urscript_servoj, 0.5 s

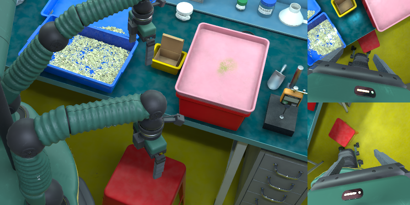R joints 9 -6 -3 97 0 89 -12, 366 -262 319, 0 0 -100, 0 -100 0, 110. L joints -8 33 1 41 -1 107 9, 541 123 338, -1 0 -100, 0 -100 0, 110. Torso joints 487. Base. Camera 10 -824 1450, 33 51 -79, 88 -47 6
servoj([0.1532, -0.1127, -0.0530, 1.6924, -0.0035, 1.5610, -0.2058]) # right
rq_move(0) # right
servoj([-0.1442, 0.5722, 0.0253, 0.7089, -0.0160, 1.8631, 0.1611]) # left
rq_move(0) # left
set_torso([0.487])
set_base([0.000, 0.000, 0.0000])

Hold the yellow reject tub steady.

servoj([0.1528, -0.1169, -0.0521, 1.6950, -0.0051, 1.5621, -0.2044]) # right
servoj([-0.1427, 0.5612, 0.0257, 0.7241, -0.0147, 1.8555, 0.1604]) # left
set_base([0.031, 0.005, -0.1328])
